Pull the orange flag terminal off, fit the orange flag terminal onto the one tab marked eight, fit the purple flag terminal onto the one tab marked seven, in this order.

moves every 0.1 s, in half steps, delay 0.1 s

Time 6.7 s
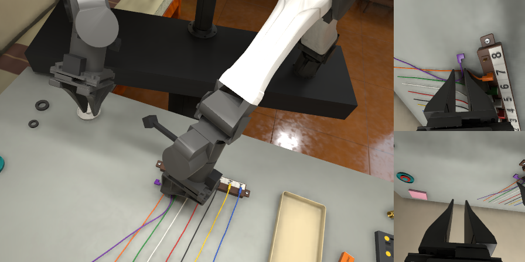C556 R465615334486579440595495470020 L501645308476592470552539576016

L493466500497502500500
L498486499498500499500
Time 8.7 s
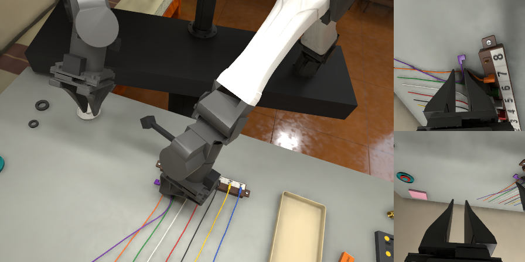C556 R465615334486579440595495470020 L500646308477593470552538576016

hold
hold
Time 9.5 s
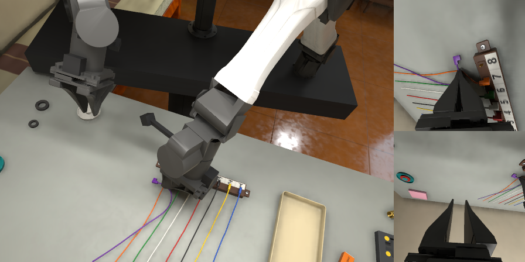C556 R465615334486579440595495470020 L500646310478593471554536576000

R505496494 L506446489499504514500
R516500489 L511442483499508524500
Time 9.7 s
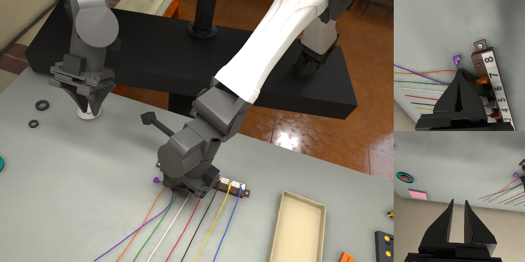C556 R465615334486579440595495470020 L501645310478594473554534577000

R533504483498502499500 L517448481499512532500
R559510472 L521462483502514534500
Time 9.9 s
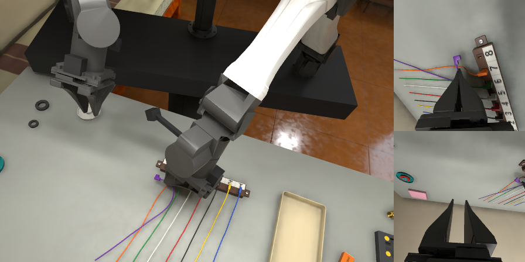C556 R466616334486579440595495471020 L502641309471592474553538576000

R581514464 L526476489506516535500
R596518460 L529490495509516534500
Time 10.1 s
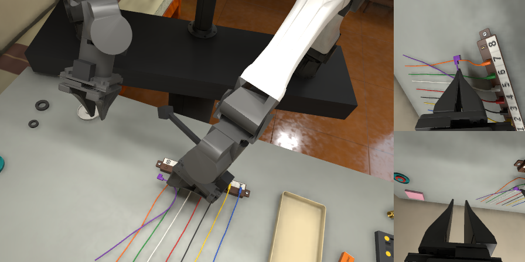C556 R469617333486579440595495470020 L503638308463589475553543574000

R605520462 L531498499510516533500
R611522464500500500500 L530494497509516534500
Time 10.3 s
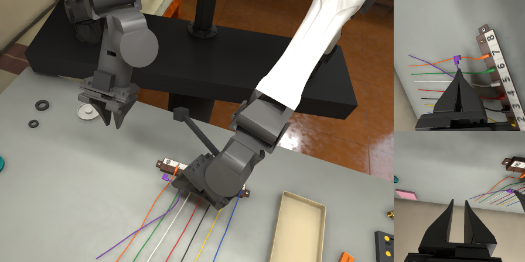C556 R480619329486579440595494470020 L507637307449584481551547572000

R608524467 L529490495509516534500
R603526468 L529490495509518534500
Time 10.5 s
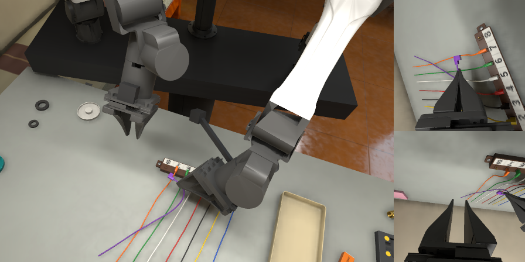C556 R491621325486578439595493470020 L509635306439578486549551571000

R592532472 L529492492509516534500
R571538479502502501500 L529490492509516534500
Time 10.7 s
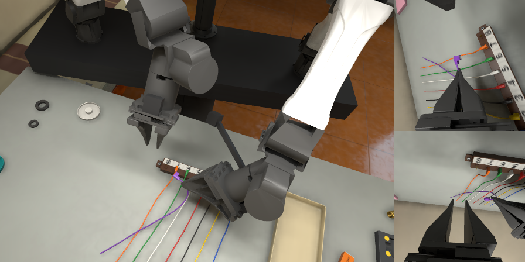C556 R501623322487578439595493470020 L512633305429570491546556569000

R547544485 L526486492507514530500
R521542496 L519486492505510524500
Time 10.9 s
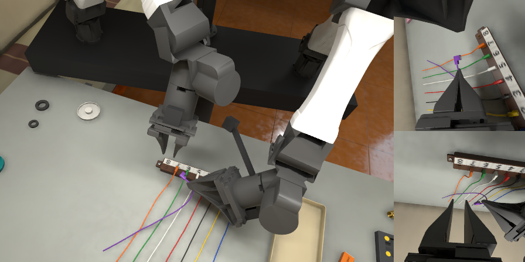C556 R509626319487578439595492470020 L515632305421562497544558569000

R504536501500500503500 L512490494504508518500
R500520503500500503500
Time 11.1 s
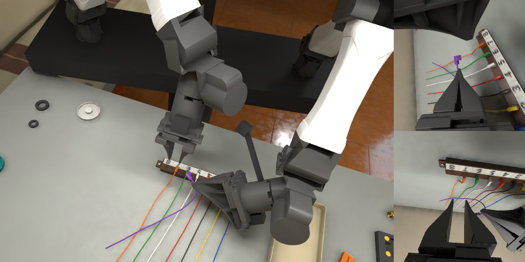C556 R511630319486579440595493469020 L517631304417555501541561568000

R498514503
L503506500
